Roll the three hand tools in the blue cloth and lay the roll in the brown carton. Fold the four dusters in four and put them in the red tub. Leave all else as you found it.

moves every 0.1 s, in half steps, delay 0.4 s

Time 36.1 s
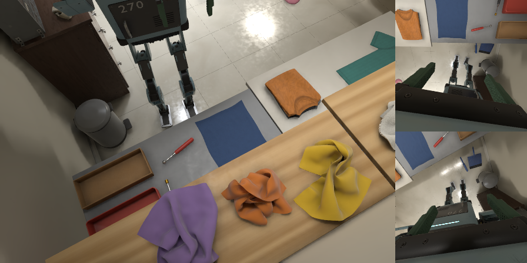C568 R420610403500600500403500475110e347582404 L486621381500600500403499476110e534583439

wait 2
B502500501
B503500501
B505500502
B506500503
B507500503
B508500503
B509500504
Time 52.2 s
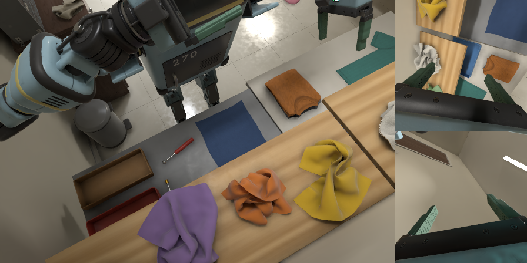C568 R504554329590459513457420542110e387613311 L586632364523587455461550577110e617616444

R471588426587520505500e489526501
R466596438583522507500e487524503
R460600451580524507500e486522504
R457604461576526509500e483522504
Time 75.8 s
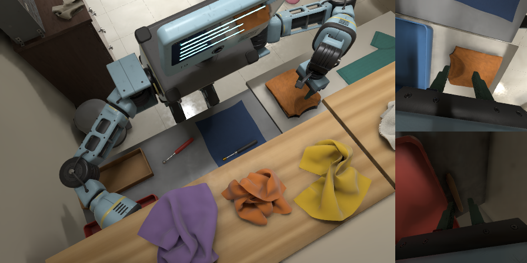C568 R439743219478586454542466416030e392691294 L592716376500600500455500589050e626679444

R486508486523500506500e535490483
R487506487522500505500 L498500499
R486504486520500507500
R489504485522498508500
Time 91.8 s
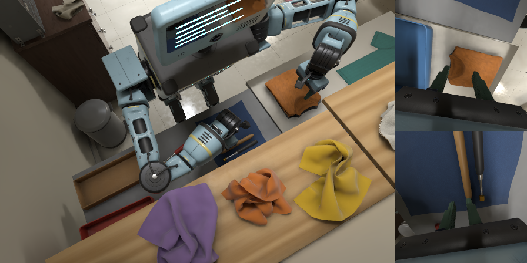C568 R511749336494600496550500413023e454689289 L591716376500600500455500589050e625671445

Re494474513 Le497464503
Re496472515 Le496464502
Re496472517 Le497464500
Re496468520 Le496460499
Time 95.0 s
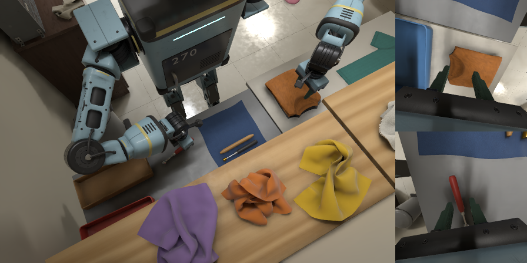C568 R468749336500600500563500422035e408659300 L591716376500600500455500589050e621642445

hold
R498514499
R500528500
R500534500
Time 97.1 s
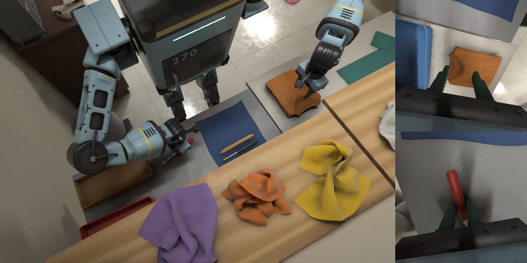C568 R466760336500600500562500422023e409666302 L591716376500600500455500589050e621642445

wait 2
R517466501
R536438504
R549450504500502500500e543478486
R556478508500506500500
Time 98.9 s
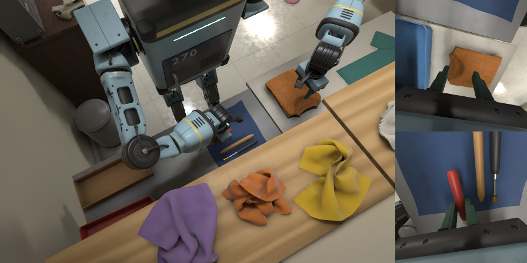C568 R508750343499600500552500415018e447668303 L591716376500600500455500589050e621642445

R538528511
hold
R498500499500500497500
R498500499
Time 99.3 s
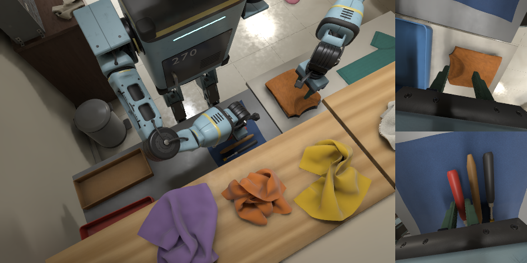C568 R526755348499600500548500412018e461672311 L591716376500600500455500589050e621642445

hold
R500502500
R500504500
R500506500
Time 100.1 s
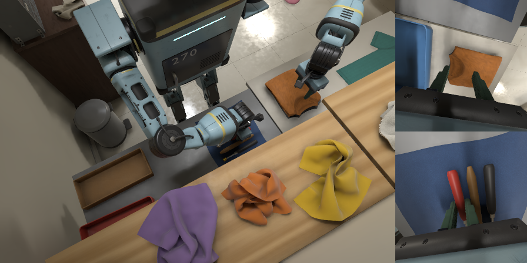C568 R529758348500600499547499412018e465675314 L591716376500600500455500589050e621642445

R500504500
R500504500
R500506500
R500500500
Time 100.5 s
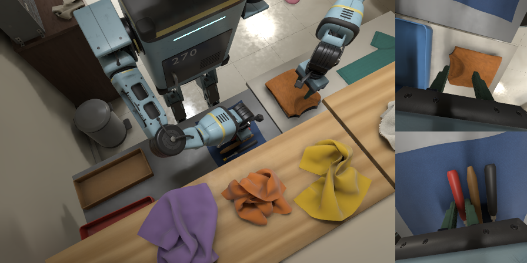C568 R529760348500600499547499412018e465676314 L591716376500600500455500589050e621642445

hold
hold
hold
hold
hold
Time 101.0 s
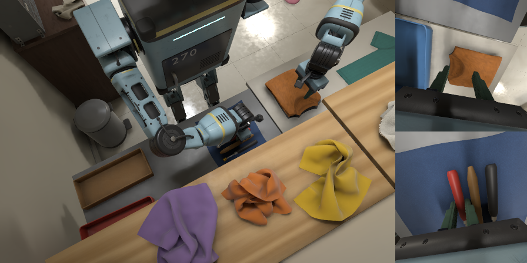C568 R529760348500600499547499412018e465677315 L591716376500600500455500589050e621642445

R500500500500500500510
R500500500500500500507
hold
hold
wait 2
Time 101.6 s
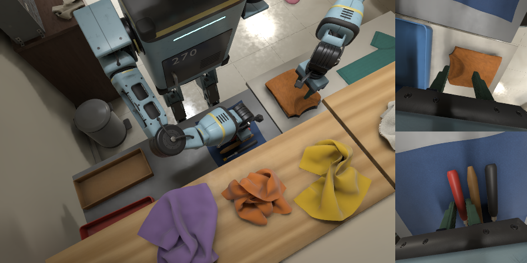C568 R529760348500600500547499412027e465677315 L591716376500600500455500589050e621642445

hold
hold
hold
R500472500
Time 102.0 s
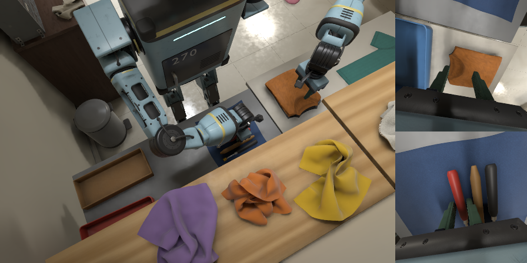C568 R529760348500600499547499412025e465677315 L591716376500600500455500589050e621642445

R500448500502502501500
R500462500
hold
R499500502
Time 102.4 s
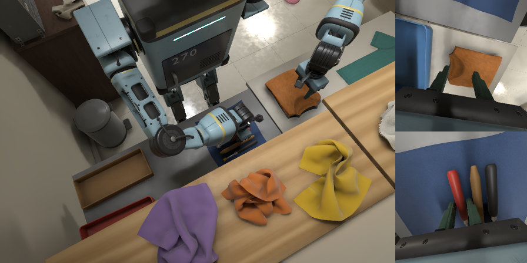C568 R529760348500600500547500412025e465677315 L591716376500600500455500589050e621642445

hold
R500500497500500500540
R505500488500500500540
R508500481500500500540
R509500476500500500540
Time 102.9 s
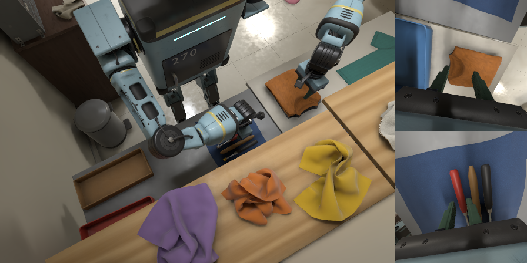C568 R529753348500600500546500411025e464673313 L591716376500600500455500589050e621642445

R511500475500500500538
R509500476
R508500478
R504500485
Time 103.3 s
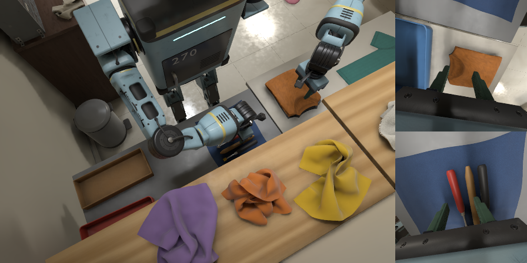C568 R530753346500600500547500412062e464673313 L591716376500600500455500589050e621642445

hold
hold
hold
R500514500
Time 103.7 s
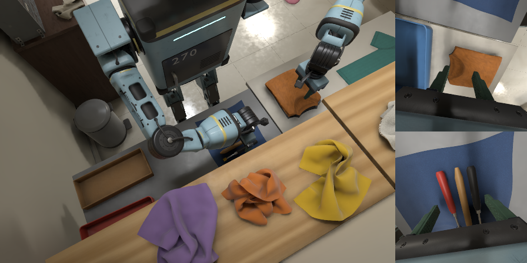C568 R532753341500600500547500411100e464673312 L591716376500600500455500589050e621642445

R500526500
R500532503
R500528500
R500518500
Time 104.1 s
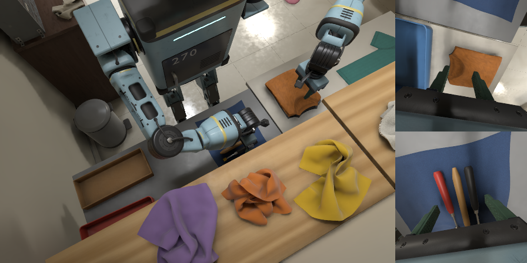C568 R532753340500600500547500411100e464672312 L591716376500600500455500589050e621642445

hold
hold
hold
R500500500500500500497
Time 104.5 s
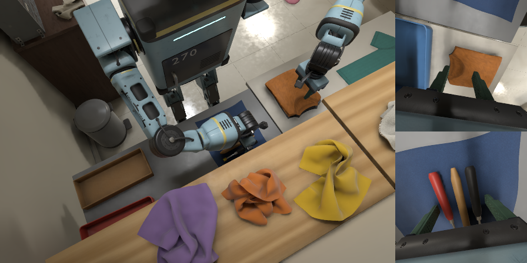C568 R532760340500600500546500411100e465676314 L591716376500600500455500589050e621642445

R500500500500500500496
hold
R500500500500500500497
hold
R500500500500500500497
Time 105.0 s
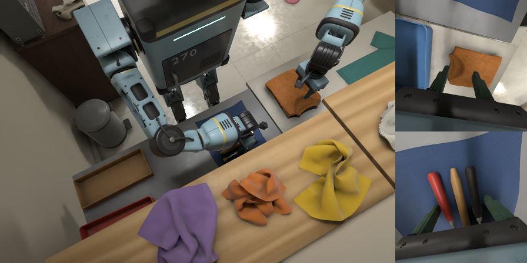C568 R532760340500600500547500411096e465676314 L591716376500600500455500589050e621642445

hold
R500500500500500500497
hold
R500500500500500500497
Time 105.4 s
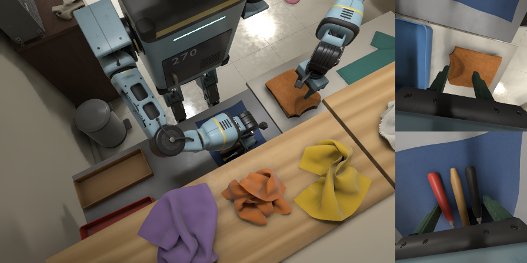C568 R532760340500600500547500411090e465676314 L591716376500600500455500589050e621642445

hold
R500500500500500500497
hold
R500500500500500500497
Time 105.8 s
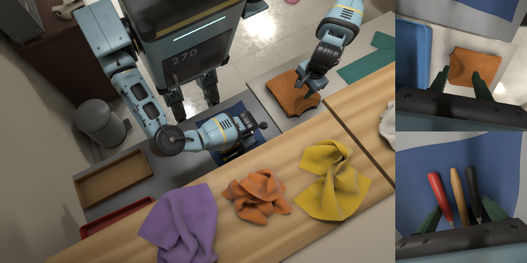C568 R532760340500600500547500411084e465676314 L591716376500600500455500589050e621642445

hold
R500500500500500500497
hold
R500500500500500500497
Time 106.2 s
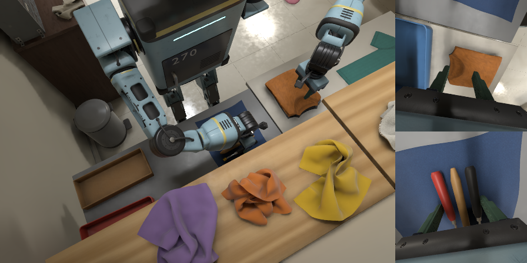C568 R532760340500600500547500411078e465676314 L591716376500600500455500589050e621642445

hold
hold
hold
hold
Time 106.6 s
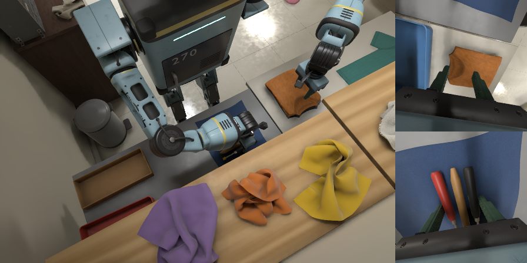C568 R532760340500600500546500411072e465676314 L591716376500600500455500589050e621642445

R500500500500500500497
hold
R500500500500500500497
hold
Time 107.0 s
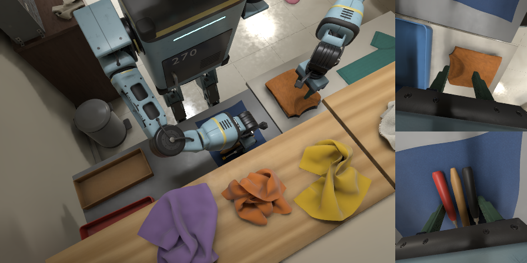C568 R532760340500600500546500411072e465676314 L591716376500600500455500589050e621642445

R500500500500500500497
hold
R500500500500500500497
hold
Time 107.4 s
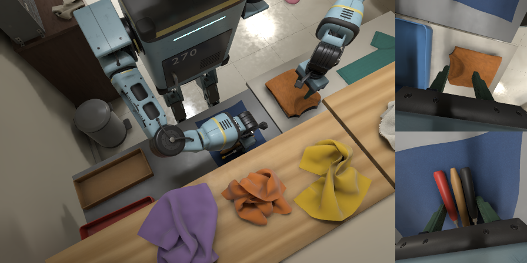C568 R532760340500600500546500411066e465676314 L591716376500600500455500589050e621642445

R500500500500500500497
hold
hold
hold
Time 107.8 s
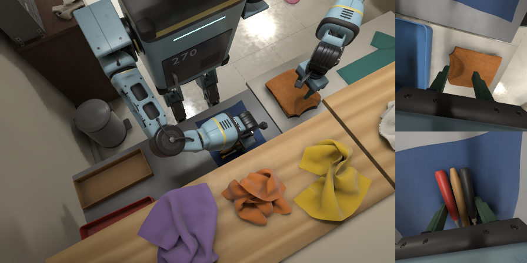C568 R532760340500600500546500411060e465676314 L591716376500600500455500589050e621642445

R500500500500500500507
hold
hold
hold
hold
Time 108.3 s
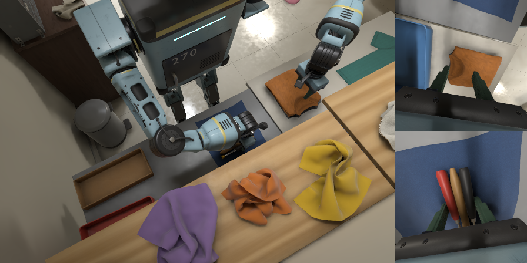C568 R532760340500600500546500411057e465676314 L591716376500600500455500589050e621642445

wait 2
Le499516504
Le498528506
Le498526509
Le498524506
Le498524506
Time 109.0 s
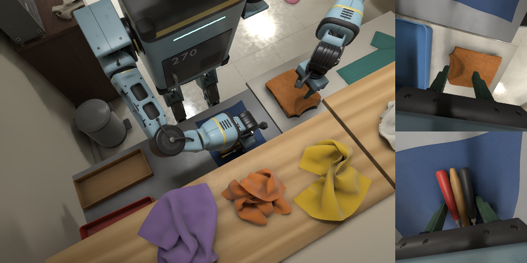C568 R532760340500600500546500411064e465676314 L591716376500600500455500589050e621642445

Le498524506
Le496524505
Le496524505
Le496524505
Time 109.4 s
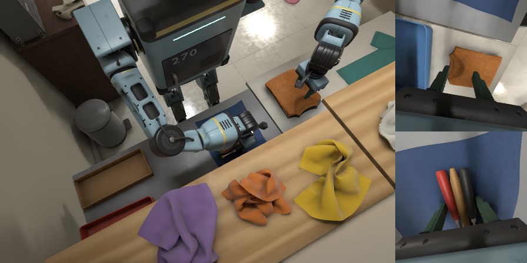C568 R532760341500600500547500411064e465676314 L591716376500600500455500589050e621647447

Le495526503
Le495528503
Re504492498 Le495528503
Le493530502
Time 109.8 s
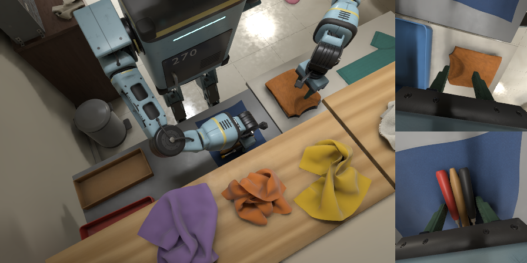C568 R532760340500600500546500411064e465676314 L591716376500600500455500589050e620653448

Le492530504
Le490532502
Le489534501
Le487538500
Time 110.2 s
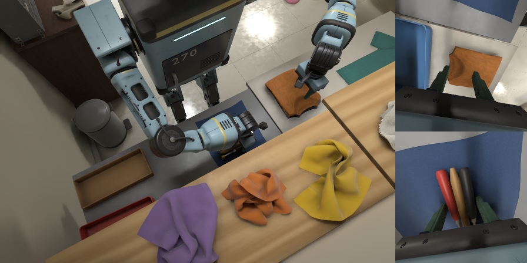C568 R532760340500600500547500411064e465676314 L591716376500600500455500589050e619659449

L500500500e486542498
Le483544499
Le480546496
Le480542496
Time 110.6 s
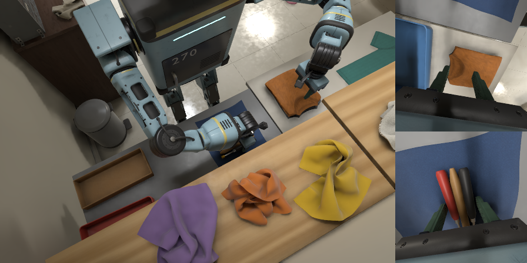C568 R532760340500600500546500411064e465675314 L591716376500600500455500589050e617666449

hold
hold
R500480500 L478528486501500498480e499508483
R500462500 L454558474501498498500e489528467
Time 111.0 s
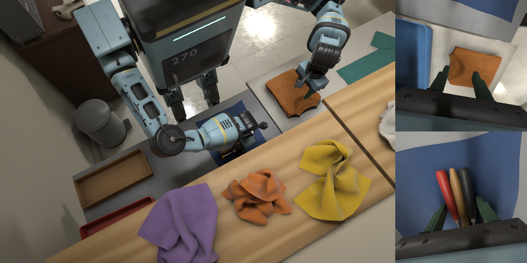C568 R532760340500600500546500411064e465675314 L591716376500600500455500589050e613675449

R500460497 L443566468498498499500e478548464
R495468496 L442564470498498499500
R490476494 L445562469500498500500
R484480484 L446560465
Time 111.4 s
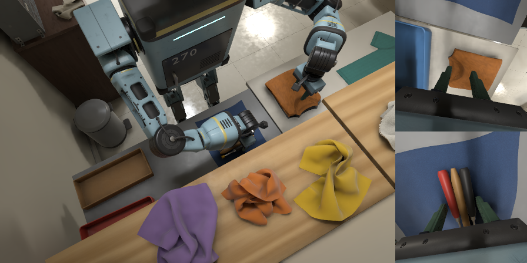C568 R532757341500600500547500412064e465674314 L588720375500600500455500589033e612679448

R461490465 L449562458
R441492443 L452562449
R439494433 L455554441
R449498433 L460544435
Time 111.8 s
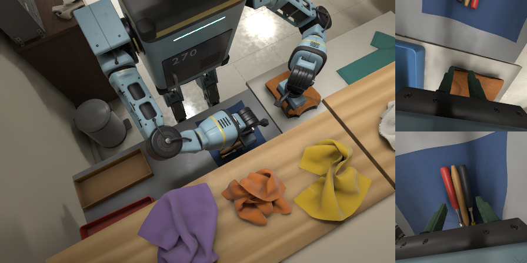C568 R530750339500600500547500412064e463670311 L576734367501600500453500588030e606690439

R463504438 L470532430
R479510441 L478524424
R492516441e488494495 L484516413
R499520445 L490510413
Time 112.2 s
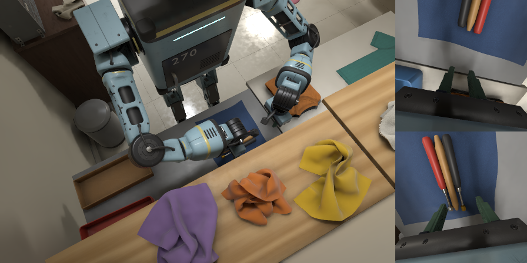C568 R519749327500600500547500411064e451668304 L565747356500600501453500588030e597700428

R501512464 L497504445
L499502483
hold
L500500503
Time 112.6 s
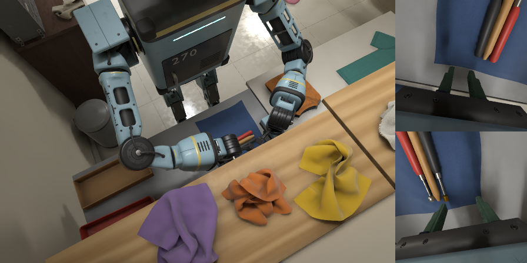C568 R515751314500600500547500412064e444667302 L561752338500600501453500588030e588703412

hold
hold
R501508496500500500497 L502508494
R502518494500500500496 L505516488
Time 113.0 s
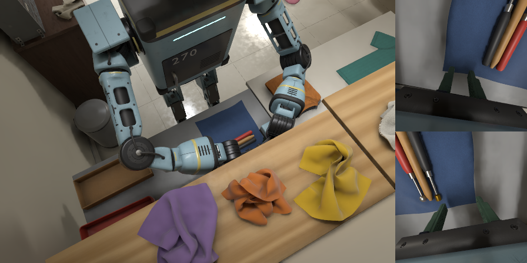C568 R515752311500600500547500412064e444667302 L560753334500600500453500588030e586702406

R501522493 L504520485
R501520493500500500497 L504520485
R502520491 L504520485
R501518493498500499497 L503520487
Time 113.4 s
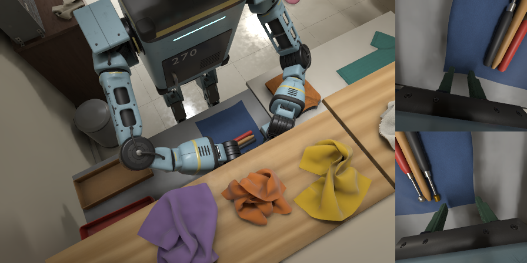C568 R515753310500600500546500411060e445667302 L561754333500600500453500588030e585702406

R500512494 L501512493
R498504499500500500497
hold
R502500501500500500497
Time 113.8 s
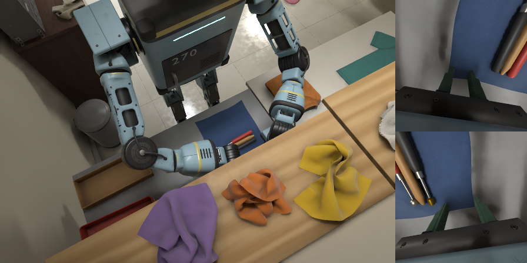C568 R516758309500600500546500411054e446670303 L562758329500600500453500588030e584702404

R500500500
R500500500500500500497
hold
R500500500500500500497
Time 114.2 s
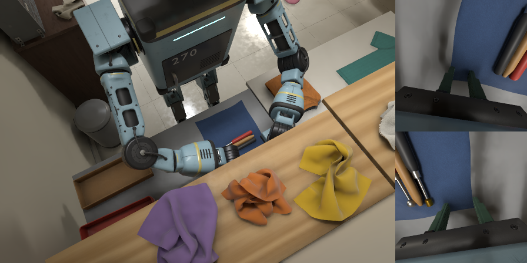C568 R515759308500600500547500412051e446671304 L561759329500600500453500588030e583702403

L500502500
R500504500500500500497 L500504500
R500506500 L500506500
R500506500500500500497 L500506500
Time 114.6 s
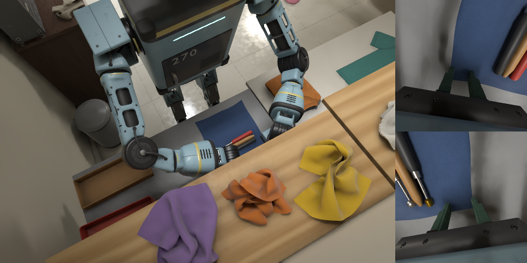C568 R516759308500600500547500412042e446671304 L562759329500600500453500588030e583702403

R500506500 L500506500
R500506500500500500497 L500508500
R501506498
R501508498500500500497
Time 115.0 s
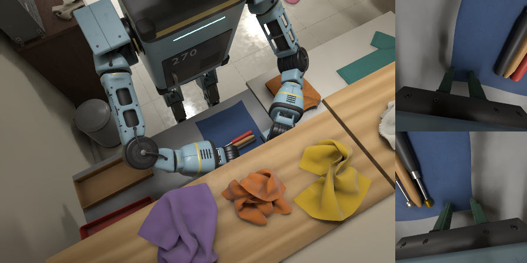C568 R515760308500600500547500412036e446671304 L562760329500600500453500588030e583703403

hold
R500506500
hold
hold
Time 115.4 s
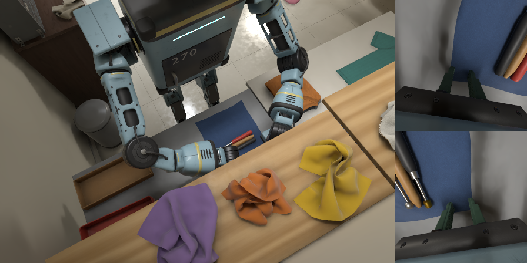C568 R516761308500600500547500411030e446672304 L562760329501600500453500588030e583702403

R500506500500500500495 L500506500500500500495
hold
R498504499500500500495 L502506501500500500495
hold
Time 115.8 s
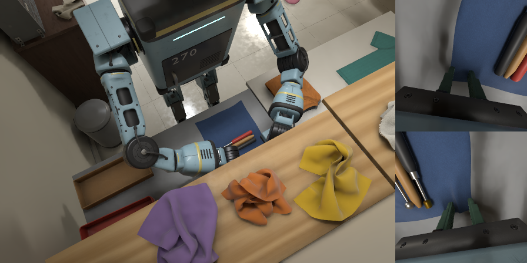C568 R516761308500600500547500411030e446672304 L562760329501600500453500588030e583703403

R498504499500500500495 L502506501502500501495
hold
R500506500500500500495 L500506500501500498495
hold
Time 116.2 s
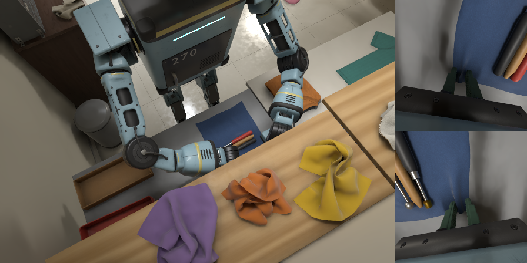C568 R516761309500600500547500411021e446672304 L562760329501600499453501588021e583703403

R500506500500500500497 L502506501500500500497
hold
R498506499500500500497 L500506503502500501497
hold
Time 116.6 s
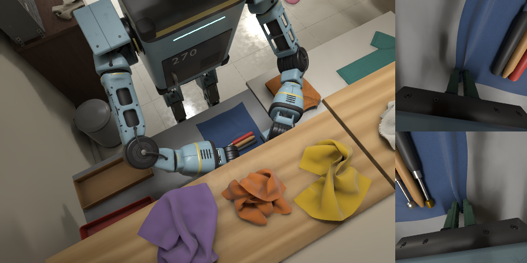C568 R516761308500600500546500411011e446672304 L562760329501600500453501588011e583703403

hold
hold
L502508501
R498506499502500501505
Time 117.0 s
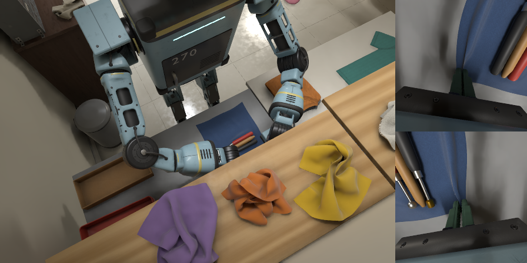C568 R516761308500600500546500411006e446672304 L562760329500600500453501588002e583703403

hold
L502506501
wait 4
L502508501
hold
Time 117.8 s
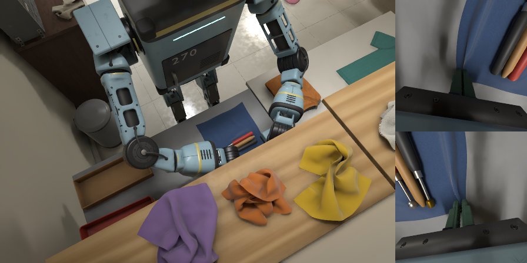C568 R516761308500600501546501411006e446672304 L562760329500600500453500588002e583703403

hold
L502506501
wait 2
R499492502493500496500 L499492504495500496500
R496476505487500494500 L496476507490498494500
R498466506485498493500 L494468510485498493500
R495470512485498493500 L494470513485500493500
R493474515487500494500 L490474518488500493500
R491474516487500494500 L488474521488500493500
R489478522487500494500 L486476522487500494500
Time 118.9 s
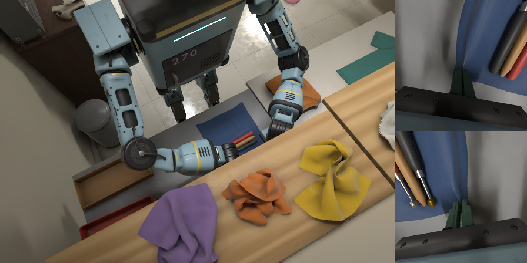C568 R515758309502600495546495412006e444670303 L561758329503600496453505588002e584703405

R488482524487500494500 L487482525487500494500
R489488525487500494500 L485488527487500494500
R488494524485500493500 L485494527487500494500
R488500524485500493500e499504502 L487500525487502494500
